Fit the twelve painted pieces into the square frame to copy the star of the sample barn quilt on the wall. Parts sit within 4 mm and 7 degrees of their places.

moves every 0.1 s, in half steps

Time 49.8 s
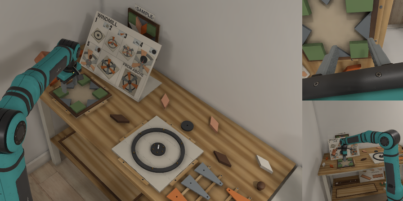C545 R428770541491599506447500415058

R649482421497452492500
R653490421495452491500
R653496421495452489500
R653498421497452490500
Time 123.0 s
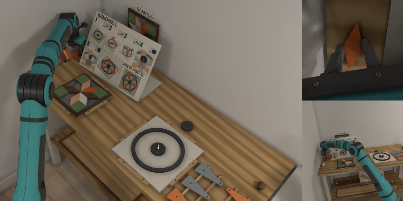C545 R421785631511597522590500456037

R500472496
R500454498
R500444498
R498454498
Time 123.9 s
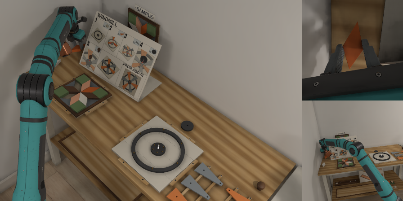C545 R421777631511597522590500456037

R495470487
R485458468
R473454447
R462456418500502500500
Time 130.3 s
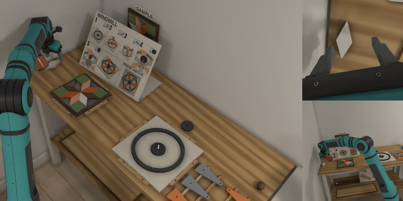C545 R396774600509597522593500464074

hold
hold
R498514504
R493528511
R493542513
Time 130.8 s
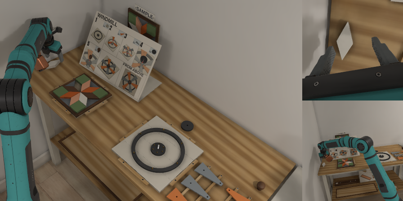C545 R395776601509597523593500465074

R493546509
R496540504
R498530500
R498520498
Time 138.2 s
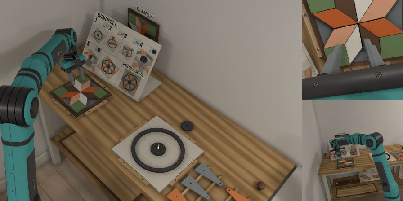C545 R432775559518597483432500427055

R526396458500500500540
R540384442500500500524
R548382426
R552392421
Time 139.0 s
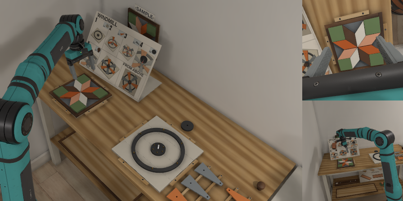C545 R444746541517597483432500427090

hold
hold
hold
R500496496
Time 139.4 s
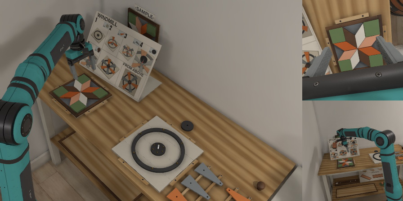C545 R445745540518597483432500427090

hold
hold
hold
hold
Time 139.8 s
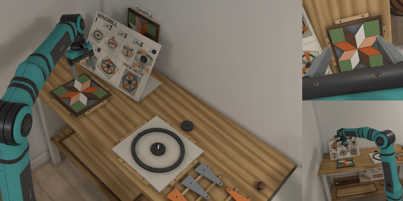C545 R445745540518597483432500427090

R500496496
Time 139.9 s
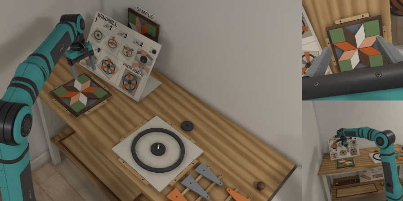C545 R445745540518597483432500427090

hold
hold
hold
hold
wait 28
done
